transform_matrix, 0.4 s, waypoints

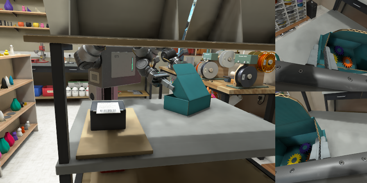R 606 -96 115, 93 0 -36, 0 -100 1, 2. L 588 114 145, 84 -4 -54, -5 -100 0, 17. Base. Camera 1087 -805 289, -69 69 -23, 70 72 3
right matrix: 0.361 0.002 0.932 0.606 0.013 -1.000 -0.003 -0.096 0.932 0.013 -0.361 0.115; gripper: 0.002
left matrix: 0.535 -0.048 0.843 0.588 -0.024 -0.999 -0.041 0.114 0.844 0.002 -0.536 0.145; gripper: 0.017
base: 0.000 0.000 0.000

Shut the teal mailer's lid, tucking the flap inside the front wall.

right matrix: 0.358 0.003 0.934 0.606 0.010 -1.000 -0.001 -0.095 0.933 0.010 -0.358 0.115; gripper: 0.000
left matrix: 0.747 -0.234 0.622 0.602 0.034 -0.921 -0.388 0.128 0.664 0.311 -0.681 0.222; gripper: 0.002
